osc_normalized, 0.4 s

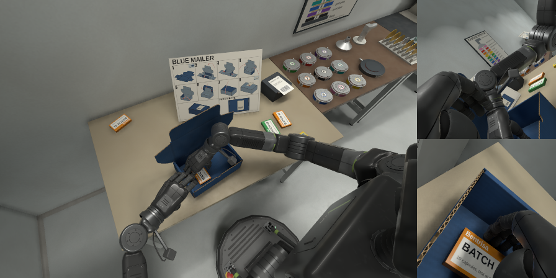R 480 52 18, 0 0 -100, 10 99 0, 67, tips 15 6 125, 21 88 125, 4 88 126, -13 88 122, -27 88 109. L 406 155 190, 20 -65 -73, -7 74 -67, 36, tips 15 -21 124, 21 -72 125, 4 -72 125, -13 -73 121, -28 -75 109. Base. Camera 203 257 885, 38 -34 -86, -65 -76 1

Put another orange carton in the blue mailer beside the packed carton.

[-0.001, -0.002, 0.139, 0.000, 0.000, 0.000, -0.46, 0.000, 0.000, 0.000, 0.000, 0.000, 0.000, 0.000, 0.000, 0.000, 0.000, 0.000, 0.000, 0.000, 0.000, 0.000, 0.000, 0.000, 0.000, 0.000, 0.000, 0.000, 0.25, 0.000, 0.000, 0.000, 0.000, 0.000, 0.000, 0.000, 0.000, 0.000, 0.000, 0.000, 0.000, 0.000, 0.000, 0.000, 0.000, 0.000, 0.000]
